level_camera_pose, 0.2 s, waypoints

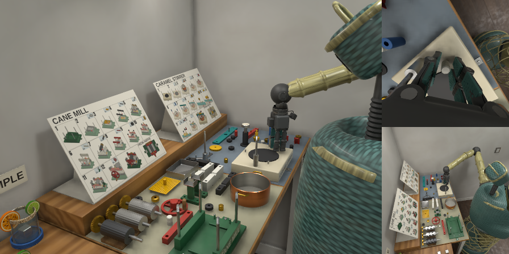R 363 562 1283, 0 100 -1, 11 -1 -99, 28. Base. Camera 632, -1 34 94, 100 3 0
R591641571500600499511499401028 B500500500

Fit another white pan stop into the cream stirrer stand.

R591636571500600499511499401028
